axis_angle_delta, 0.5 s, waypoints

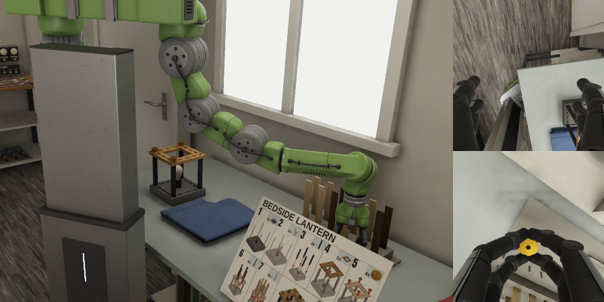R 65 -712 139, 0 -1 -100, -1 100 -1, 0, tips 19 -6 146, 18 6 145, -18 6 145, -18 -6 145. L 470 421 341, 0 0 -100, 75 -66 0, 126, tips 18 74 147, 18 -74 147, -18 -74 147, -18 74 147. Base. Camera -1096 -680 826, 90 27 -34, 29 -95 4

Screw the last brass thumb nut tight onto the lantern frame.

right position: 4.8 3.6 10.1; rotation: 0.04 0.00 1.00 14.3; thumb: 0.0 0.7 -0.4; index: 0.0 -1.2 -0.6; middle: 0.0 -1.1 -0.5; ring: 0.0 1.1 -0.5
left position: 0.0 -0.1 0.0
base: 0.0 0.0 0.0
